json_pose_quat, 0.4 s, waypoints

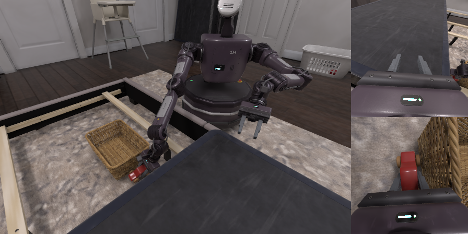R 621 -479 47, 1 -52 -85, -71 -60 36, 38. L 713 -27 407, 80 -41 -44, -45 -89 0, 45. Camera 1211 -286 829, -81 -2 -58, -2 100 1
{"right": {"position": [0.621, -0.479, 0.047], "rotation": [0.247, 0.889, -0.370, 0.109], "gripper": 0.038}, "left": {"position": [0.713, -0.027, 0.407], "rotation": [0.125, 0.824, -0.197, 0.516], "gripper": 0.045}}

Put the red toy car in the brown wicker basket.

{"right": {"position": [0.632, -0.471, 0.121], "rotation": [0.247, 0.888, -0.371, 0.110], "gripper": 0.028}, "left": {"position": [0.713, -0.027, 0.408]}}
